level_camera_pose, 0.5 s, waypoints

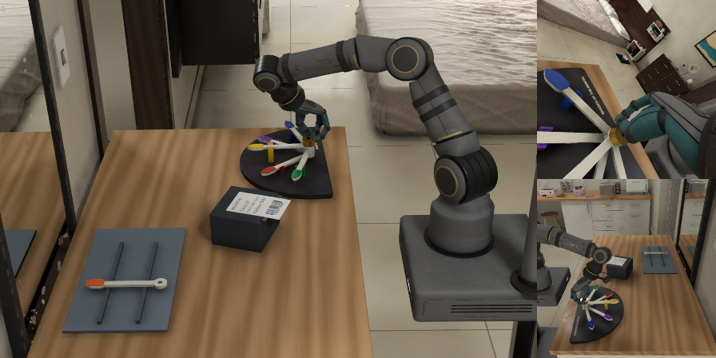R 72 946 1808, 0 100 0, 93 0 36, 0, tips 26 44 96, 20 46 102, 0 48 102. Base. Camera 1852, -2 50 86, 100 3 0
R518736702500600500593500536000t500500500i500500500m500500500 B500500500

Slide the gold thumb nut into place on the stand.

Rt492516491i496485495m504484493
